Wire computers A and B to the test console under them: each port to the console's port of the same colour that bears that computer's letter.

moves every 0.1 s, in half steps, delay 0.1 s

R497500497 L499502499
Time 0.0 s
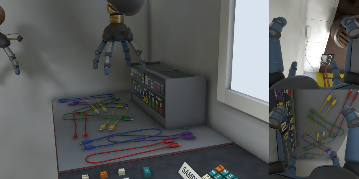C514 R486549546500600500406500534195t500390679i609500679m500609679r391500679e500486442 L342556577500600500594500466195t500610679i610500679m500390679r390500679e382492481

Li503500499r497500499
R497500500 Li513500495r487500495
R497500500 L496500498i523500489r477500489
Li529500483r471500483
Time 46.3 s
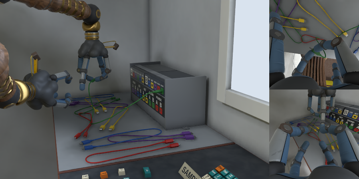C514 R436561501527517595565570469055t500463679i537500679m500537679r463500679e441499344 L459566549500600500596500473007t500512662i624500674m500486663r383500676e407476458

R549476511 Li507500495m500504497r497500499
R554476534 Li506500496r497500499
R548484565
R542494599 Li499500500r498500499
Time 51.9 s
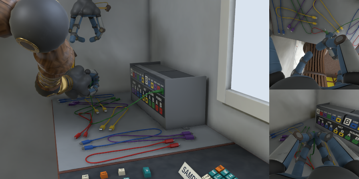C514 R460564539542515590560569460001t500489679i510501679m500510679r489500679e461508385 L452523561500600500598500482022t500521663i646500658m500480663r354500657e408454463

R531530457506562494500 L511496448500438500500e496512490
R531532457506564494500 L509502458500446500500e500516494
R533534460506564494500 L508502468500460500500e504512502
R542536466506560494500 L503502483500480500500
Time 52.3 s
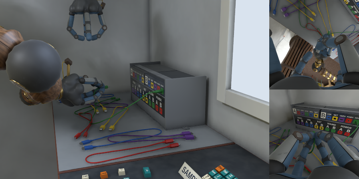C514 R468570529576509564541570441001t500489679i510500679m501510679r489500679e453530392 L455522550500600500597500525022t500521663i646500658m500479663r354500657e403457456

R552538473506554494500 L499502493
R562538490503536497500
R568536507501520499500 L499500496500500500500
R570534513
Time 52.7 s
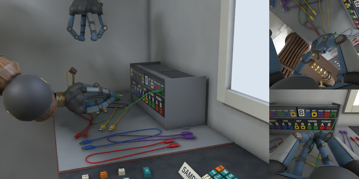C514 R480577524594505533520571432001t500489679i510500679m501510679r489500679e445546403 L455522548500600500594500534022t500521663i646500658m500479663r354500657e402458455

R566536517
R559536515500500500500
R548536515
R535530511
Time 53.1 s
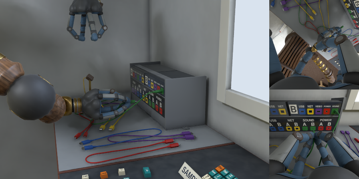C514 R495585527596504529518571431001t500489679i510500679m501510679r489500679e444547408 L455522548500600500594500534022t500521663i646500658m500479663r354500657e402458455

R525524506
R513514502
R504504499
hold
